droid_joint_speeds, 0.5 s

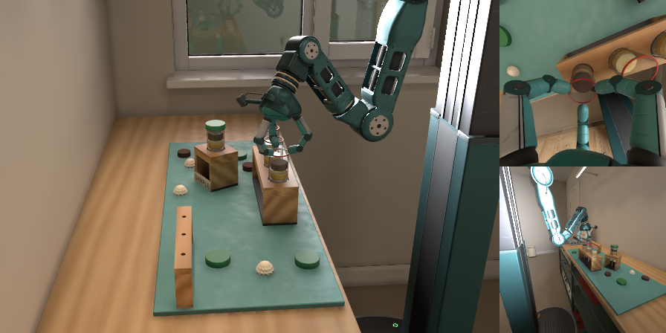R joints -10 5 137 18 -105 163, 387 85 184, 0 -1 -100, -80 -61 1, 42, tips 0 -29 136, 25 15 136, -25 14 136. Torso joints 772. Base. Camera 599 1333 703, -10 -91 -40, -99 11 0

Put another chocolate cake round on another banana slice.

[0.04, 0.05, 0.07, 0.04, -0.09, 0.01, 0.67, 0.000, -0.004, 0.002, 0.002, 0.002, 0.002, -0.002, 0.000, 0.002, 0.000, 0.000, 0.000, 0.000]
